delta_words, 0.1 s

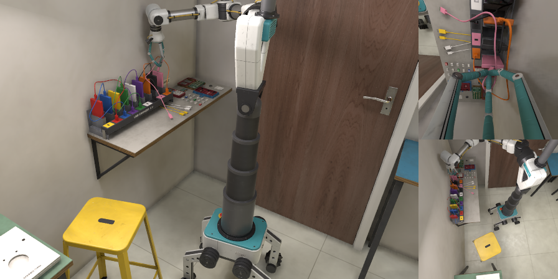R -251 691 1923, 4 99 16, -55 -11 82, 0, tips 0 -4 201, 3 4 200, -5 5 201. Base. Camera 1737, 2 52 85, 100 -4 0

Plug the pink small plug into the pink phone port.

R left 5 away 6 tipnear 5 tipleft 6 open 7t500513495i486490494m514490493 B500500500
